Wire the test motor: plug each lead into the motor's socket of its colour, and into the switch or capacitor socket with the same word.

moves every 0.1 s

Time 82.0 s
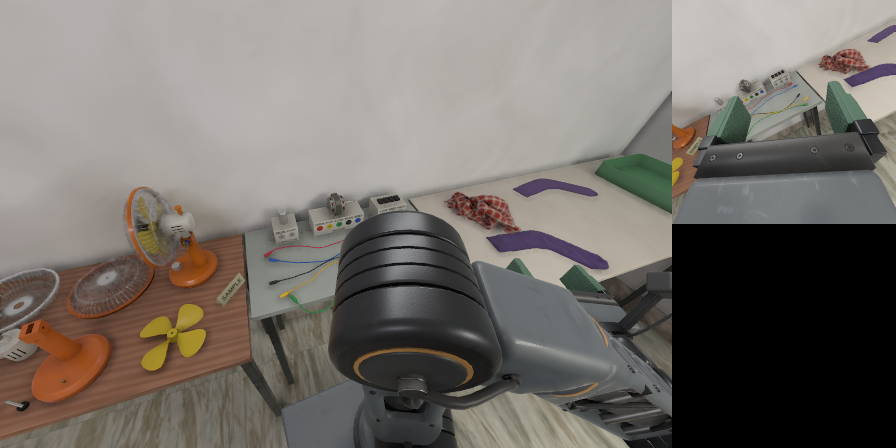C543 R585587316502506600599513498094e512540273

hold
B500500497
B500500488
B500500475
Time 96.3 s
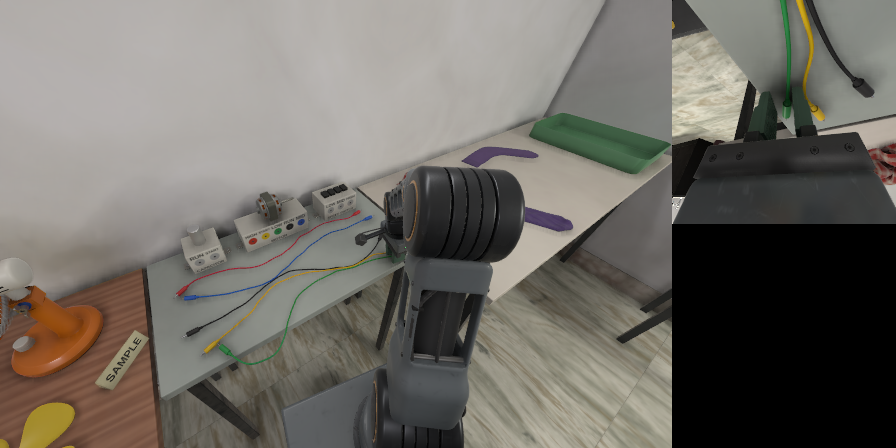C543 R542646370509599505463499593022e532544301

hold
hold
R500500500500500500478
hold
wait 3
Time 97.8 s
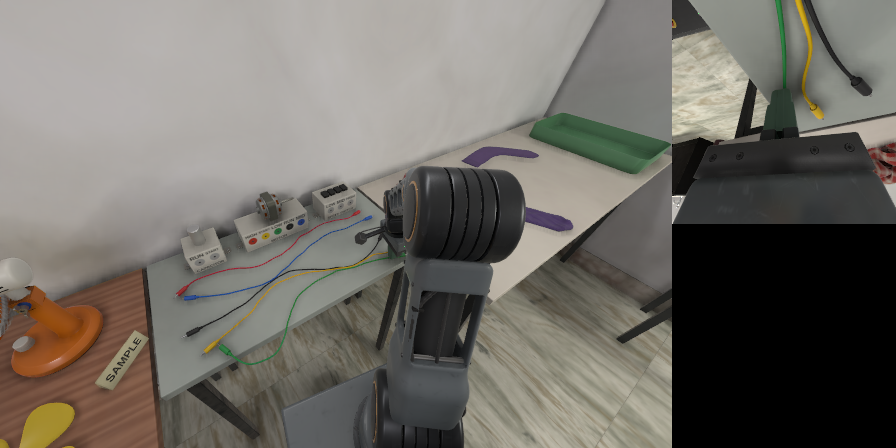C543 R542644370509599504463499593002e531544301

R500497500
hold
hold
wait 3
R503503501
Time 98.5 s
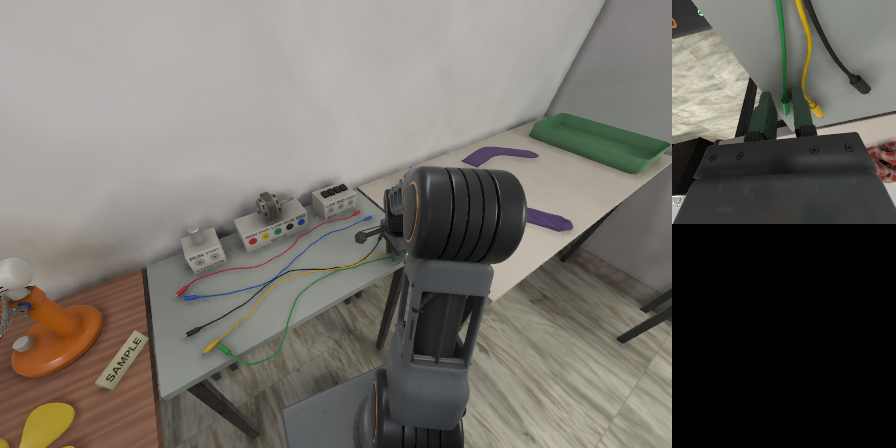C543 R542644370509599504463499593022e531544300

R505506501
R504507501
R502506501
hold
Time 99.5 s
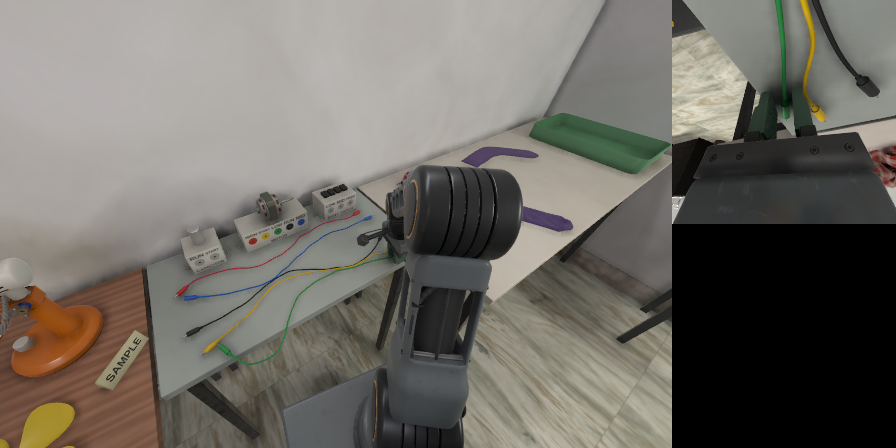C543 R544647371509599504463499593019e532545302

hold
hold
hold
hold
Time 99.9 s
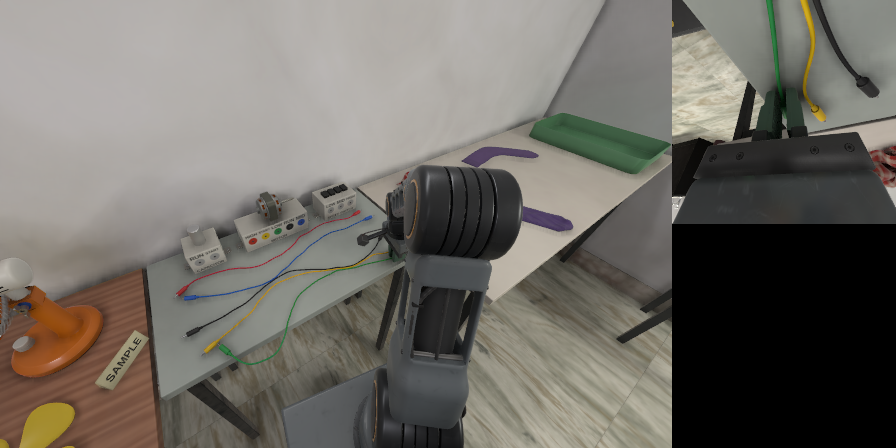C543 R544647371509599504463499593010e532545302

R498493501
R497487502501499500500
R496485503505495500500
R496485504508490500500
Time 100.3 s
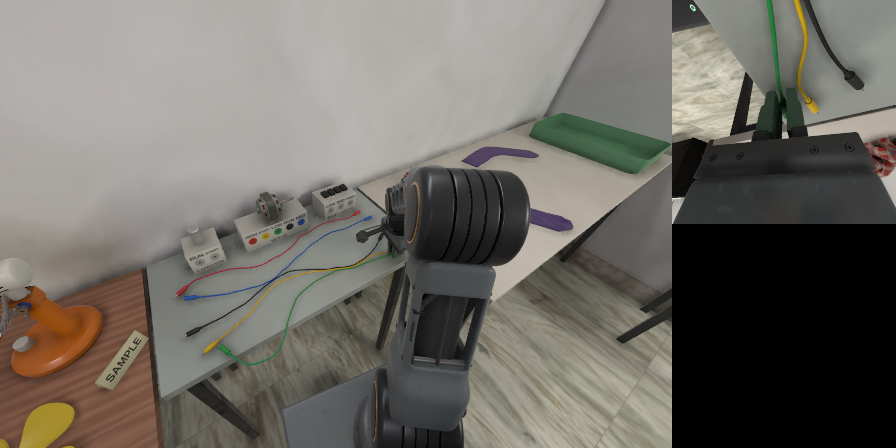C543 R542642372509599509459495591010e531544299

R493482506513483499500
R490478509516478498500
R486476512517476497500
R483477514517475495500
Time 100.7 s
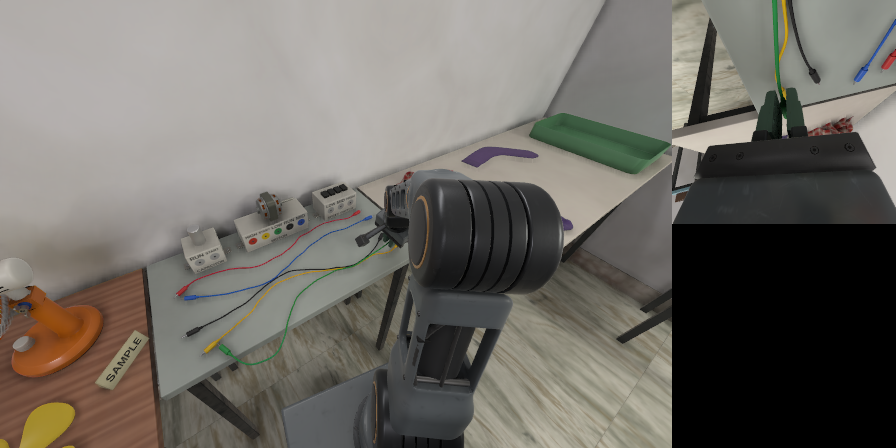C543 R538633376505594534433479571010e530540289

R479480516514474494500
R475484517511474493500
R473490519507474491500
R472495518504474490500
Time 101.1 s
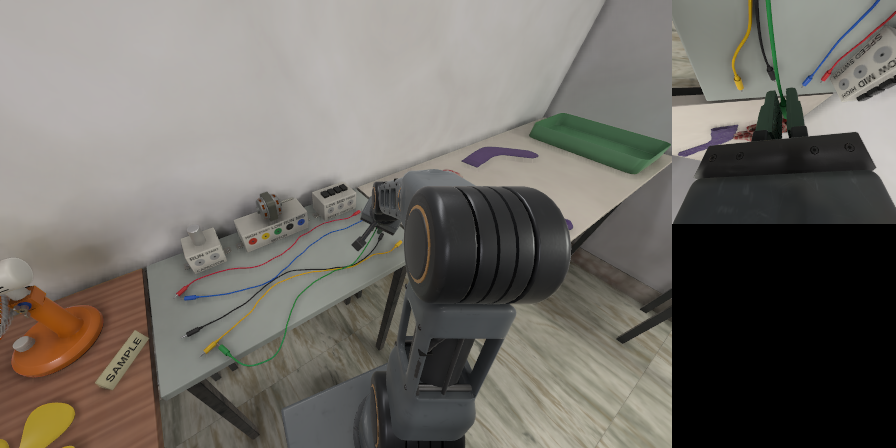C543 R527627383500588548409480537010e529540286

R471500518501473490500
R469502520500472489500
R469504520497472489500
R471506519494472489500
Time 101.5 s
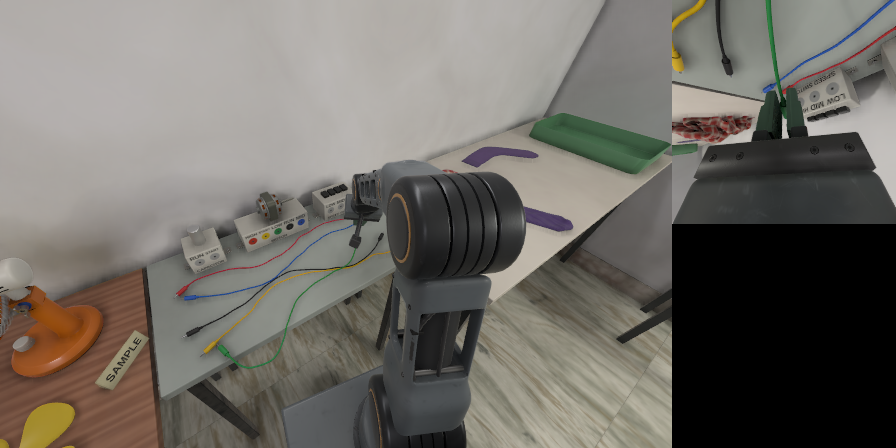C543 R515628391495589544400495498010e526542294

R475509518489473489500
R478511517486474490500
R481513516483476492500
R485513514483478494500
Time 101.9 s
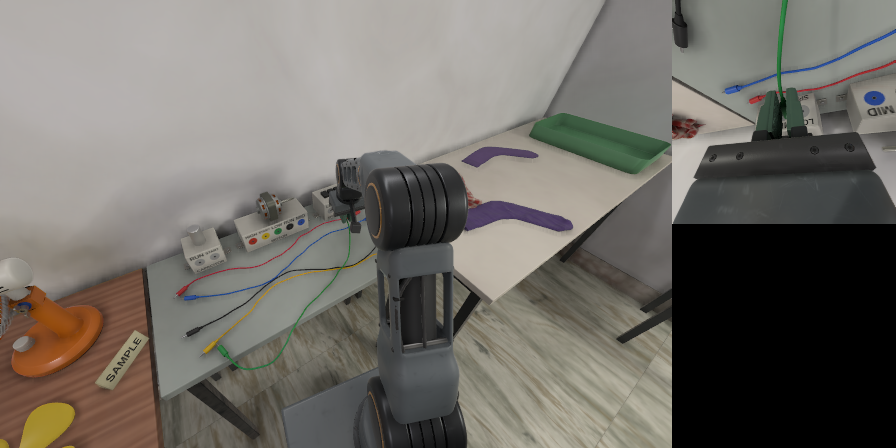C543 R505633398494597522408503461010e522548309

R489512511485482496500
R493509508489486498500
R495507506
R496506505498498500500
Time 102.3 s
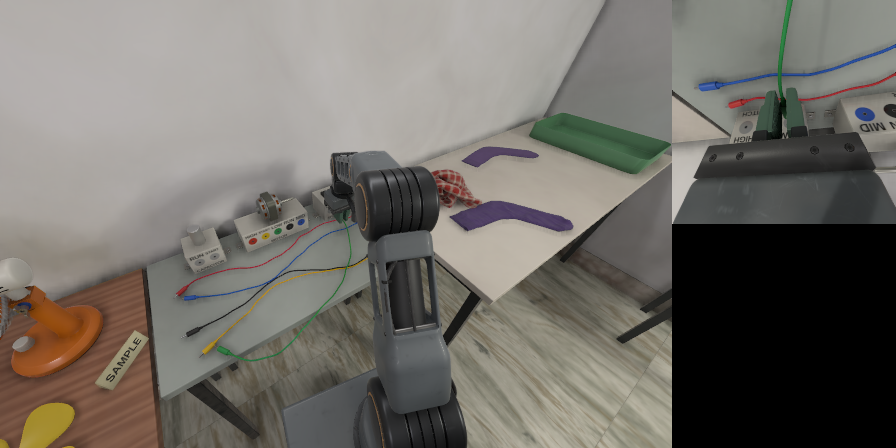C543 R502637401494599509416500446010e520555319

R497504503
hold
hold
hold
hold
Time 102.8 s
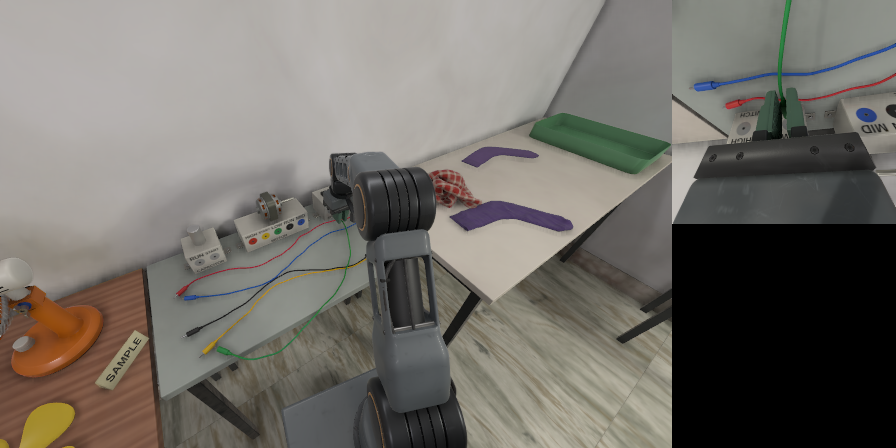C543 R502637402494600508416499446010e520556321

R498502504
R496504507
R495504508
R495502507
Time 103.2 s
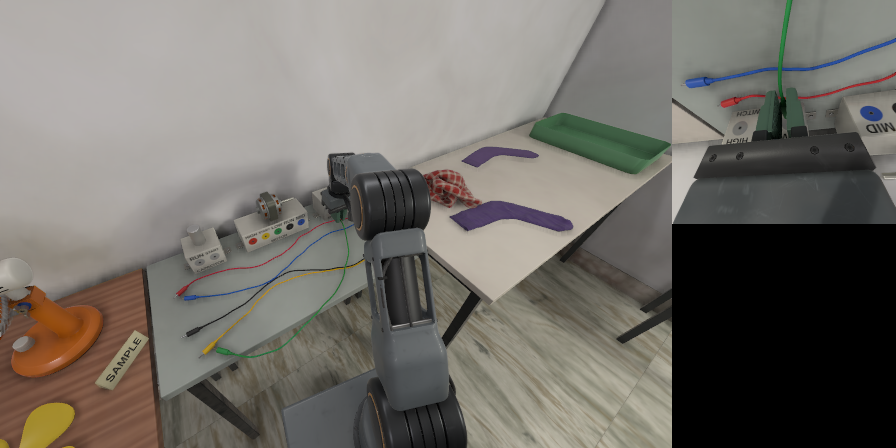C543 R500639405494600508416499446010e519558323

R495501508
R496500508500500501500
R497500506
hold
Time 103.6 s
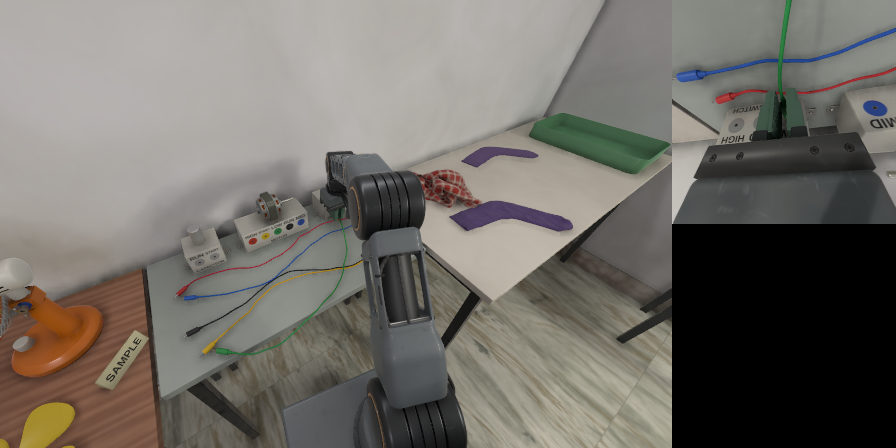C543 R499639407494600508416499446010e518560325

R499500502501500500500
hold
R499500502
R497500504
R496500507
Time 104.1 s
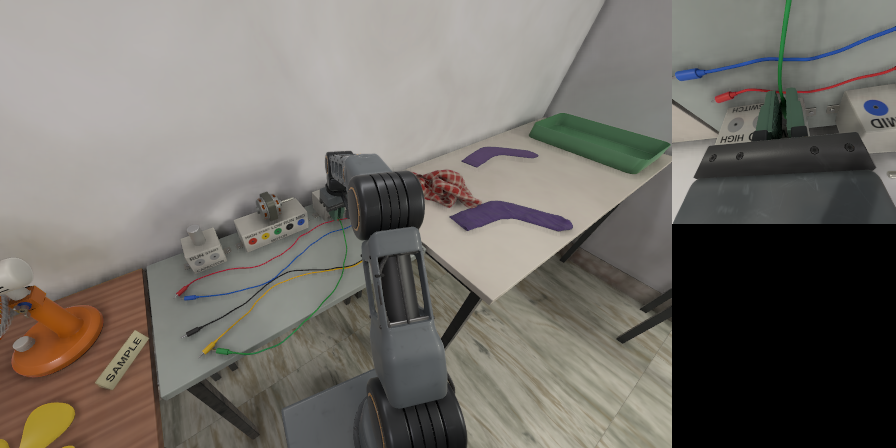C543 R498639407494600507416499446010e518561326

R494500509502500501500
R494501511
R494501509
hold
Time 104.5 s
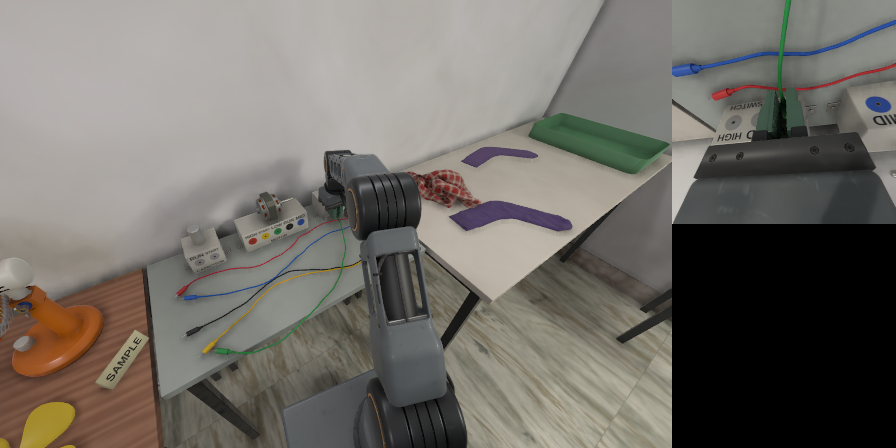C543 R497639409494600507416499446010e517562327

hold
R498500503
R500500499501500500500
R500500498500500500500
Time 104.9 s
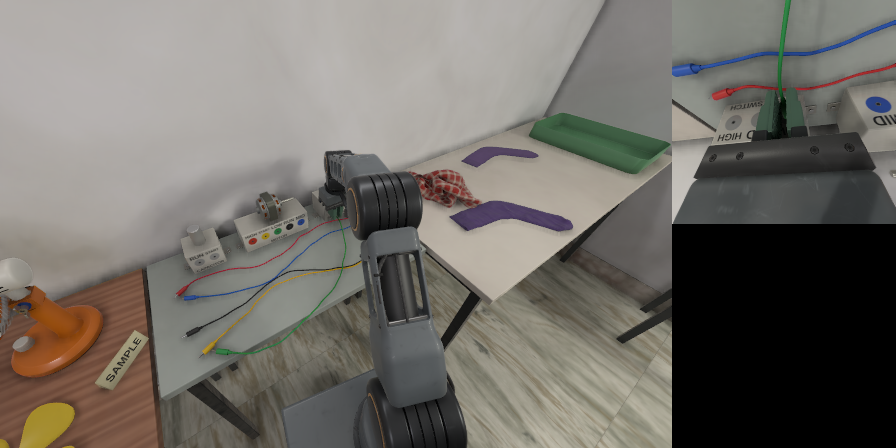C543 R498639408494599508416499446010e518561326

hold
R500499499
hold
R500500499500499500510
hold
R500500500
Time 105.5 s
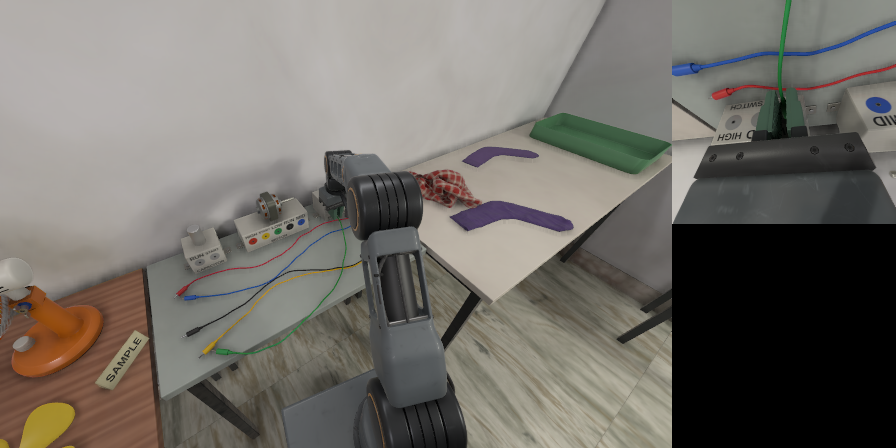C543 R498639408494599508416499446010e518561326

R500499500499500500500
hold
hold
R500500500
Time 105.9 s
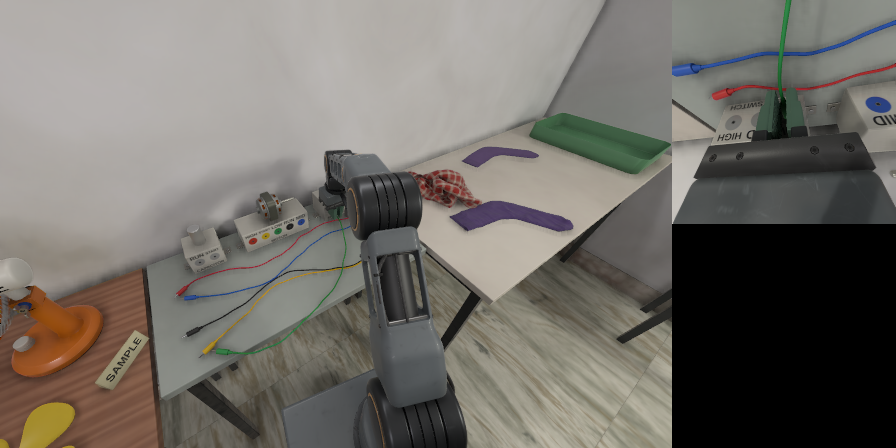C543 R498639408494600507416499446010e518562326

hold
hold
hold
hold
R500491496501500500504
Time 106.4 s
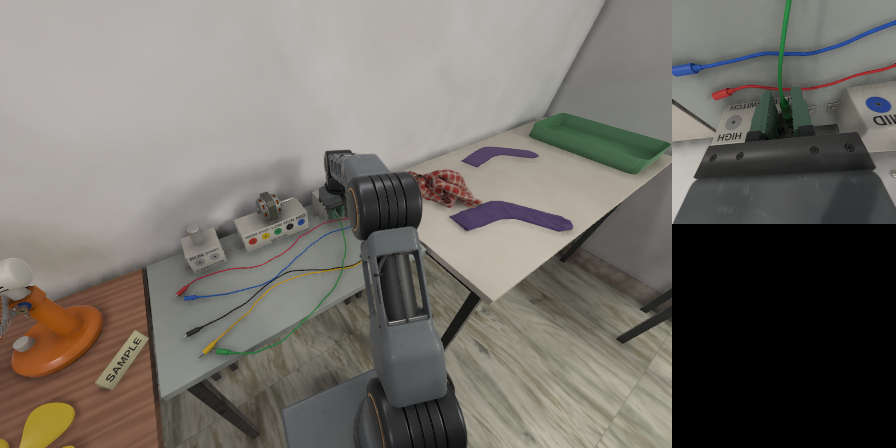C543 R498639408494600507416499446020e518562326

R499481491502499500500
R492471480510495502500
R483469469518490503500
R475471456521487503500
